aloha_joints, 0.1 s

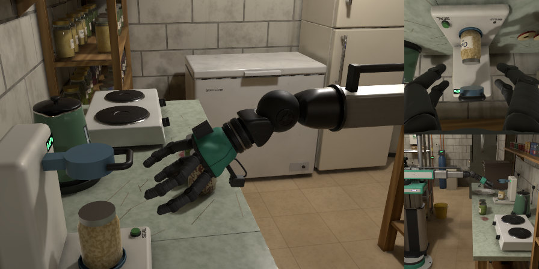R joints -91 114 148 0 -30 -90, 40 956 1063, -1 87 -50, -100 -1 0, 94, tips 19 -55 147, 18 55 146, -18 55 147, -18 -55 147. Torso joints 855. Camera -562 962 1400, 92 -13 -38, -15 -99 0
[-1.580, 0.114, 0.148, 0.008, -0.520, -1.577, 0.74, 0.019, -0.055, 0.147, 0.018, 0.055, 0.146, -0.018, 0.055, 0.147, -0.018, -0.055, 0.147, 0.855]

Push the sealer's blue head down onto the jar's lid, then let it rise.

[-1.580, 0.115, 0.149, 0.008, -0.540, -1.577, 0.75, 0.019, -0.056, 0.146, 0.018, 0.056, 0.146, -0.018, 0.056, 0.147, -0.018, -0.056, 0.147, 0.883]
